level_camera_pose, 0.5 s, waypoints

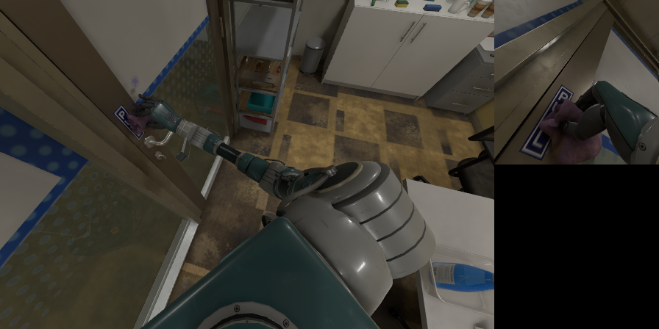R -370 446 431, -95 13 28, -12 -99 3, 16, tips 27 15 124, 21 48 125, 3 45 125, -13 47 121, -28 87 110. Base. Head -37 62. Camera 853, 0 88 47, 100 0 0
R407612358405513528488401503016t500500500i500500500m500500500r500500500l500500500 B500500500 E500500

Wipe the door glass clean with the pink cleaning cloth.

R407629358405513528488401504001t492535490i497480490m502493495r500501501l501501500
